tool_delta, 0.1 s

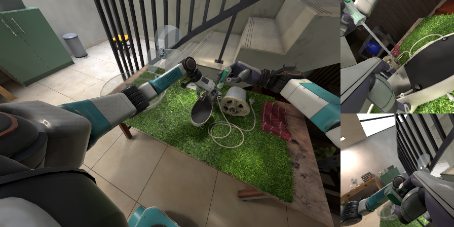R 204 256 399, -93 25 -25, -31 -23 92, 7, tips 13 34 121, 22 57 122, 5 54 120, -12 56 119, -28 56 107. L 211 450 486, 24 97 8, -89 18 42, 69, tips 15 -7 122, 21 -95 121, 4 -88 123, -13 -86 120, -28 -87 105. Camera 544, 0 77 64, 100 0 0

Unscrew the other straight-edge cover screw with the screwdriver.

R513492501503496497494t501526487i499490497m500494497r501497499l500500500 L500500501500500500485t502470495i500513502m501512498r500503500l500500500
